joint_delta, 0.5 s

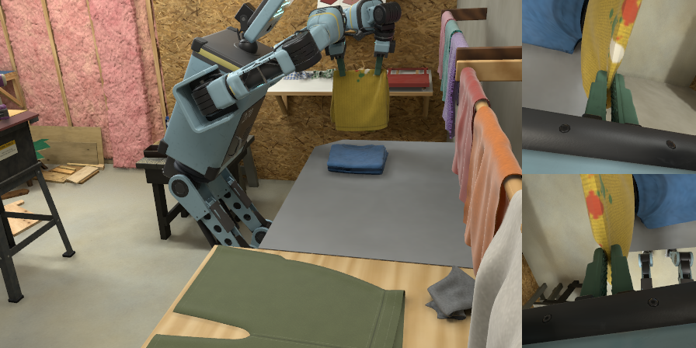R joints 140 0 -81 84 106 -87 84, 430 125 1145, 13 24 -96, 7 -97 -23, 7. L joints 146 11 -106 59 117 -112 -130, 556 133 1148, -15 21 -97, -8 97 23, 7. Torso joints 406. Base. Camera 741 -1719 1512, -31 87 -38, 95 31 -7

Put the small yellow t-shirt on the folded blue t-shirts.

R472528476554477510517501 L463497512527488543524501 B500500500
